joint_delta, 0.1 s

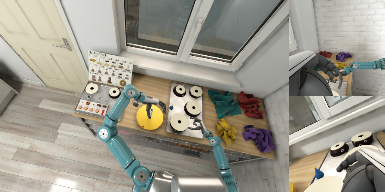R joints 52 18 -46 77 75 -33 40, 613 29 104, -9 91 -41, 100 9 -2, 51, tips 15 2 124, 15 92 125, 6 43 74. L joints 104 71 -59 86 140 -91 1, 419 302 421, -37 -54 -76, -72 68 -14, 81, tips 15 1 124, 24 -95 125, 7 -95 125. Torso joints 260. Base. Camera 44 276 1263, 47 15 -87, 42 -90 7

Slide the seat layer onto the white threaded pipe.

R494496501488512506478501t500500500i500500500m500500500 L497506496515487517516500t500500500i500500500m500500500 B500500500
